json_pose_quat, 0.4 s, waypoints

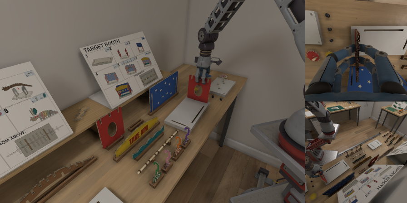R 295 -562 941, 0 3 -100, 73 68 2, 0, tips 19 -5 145, 18 10 146, -18 9 146, -18 -6 145. Base. Camera 783 239 1387, -20 -81 -55, -97 25 -2
{"arm": {"position": [0.295, -0.562, 0.941], "rotation": [0.004, -0.397, -0.917, -0.014], "gripper": 0.000, "thumb": [0.019, -0.005, 0.145], "index": [0.018, 0.010, 0.146], "middle": [-0.018, 0.009, 0.146], "ring": [-0.018, -0.006, 0.145]}, "base": [0.000, 0.000, 0.000]}

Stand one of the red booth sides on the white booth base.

{"arm": {"position": [0.294, -0.563, 0.940], "rotation": [0.003, -0.398, -0.917, -0.015]}}
